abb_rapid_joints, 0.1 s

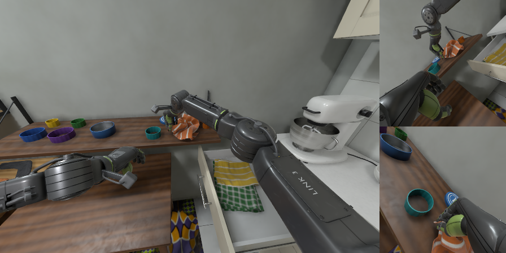R joints 98 -1 -90 37 83 -55 18, 702 39 1111, 8 3 -100, 91 41 9, 0, tips 15 40 125, 22 52 126, 4 51 126, -13 47 121, -27 49 109. L joints 91 60 -84 138 44 -69 70, 452 146 1095, 31 -9 -95, -91 26 -32, 40, tips 15 -19 124, 21 -74 125, 4 -75 125, -13 -75 122, -28 -77 109. Torso joints 463. Base. Head -6 30. Camera 115 -7 1456, 86 -9 -50, -10 -99 0
T_ROB_R: MoveAbsJ [98.0,-1.3,-90.2,37.1,83.2,-55.4,17.5], vmax, fine, tool0;
T_ROB_R: g_MoveTo 0.0;
T_ROB_R: Set_thumb [15.1,40.1,125.4];
T_ROB_R: Set_index [21.9,51.6,126.1];
T_ROB_R: Set_middle [4.1,50.9,125.9];
T_ROB_R: Set_ring [-12.6,47.0,121.4];
T_ROB_R: Set_little [-27.2,49.0,109.3];
T_ROB_L: MoveAbsJ [90.7,60.1,-84.2,137.6,43.6,-69.4,70.1], vmax, fine, tool0;
T_ROB_L: g_MoveTo 40.0;
T_ROB_L: Set_thumb [14.7,-19.4,124.4];
T_ROB_L: Set_index [20.9,-74.3,125.1];
T_ROB_L: Set_middle [4.2,-74.5,125.0];
T_ROB_L: Set_ring [-12.7,-74.7,121.7];
T_ROB_L: Set_little [-27.8,-76.9,109.0];
Set_torso [462.6];
Set_base [0.0,0.0,0.0];
Set_head [-5.9,30.0];

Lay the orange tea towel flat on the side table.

T_ROB_R: MoveAbsJ [99.6,1.8,-89.5,42.2,82.4,-55.5,19.5], vmax, fine, tool0;
T_ROB_R: Set_thumb [19.4,76.0,107.4];
T_ROB_R: Set_index [18.7,31.0,116.5];
T_ROB_R: Set_middle [4.7,41.3,120.4];
T_ROB_R: Set_ring [-12.6,47.4,121.7];
T_ROB_R: Set_little [-27.5,49.7,109.2];
T_ROB_L: g_MoveTo 40.2;
T_ROB_L: Set_thumb [14.7,-19.4,124.5];
T_ROB_L: Set_index [21.4,-74.8,125.1];
T_ROB_L: Set_middle [4.0,-74.2,125.2];
T_ROB_L: Set_ring [-13.0,-75.1,121.2];
T_ROB_L: Set_little [-27.7,-76.9,109.0];
Set_base [0.0,-0.2,0.0];
Set_head [-6.0,30.2];
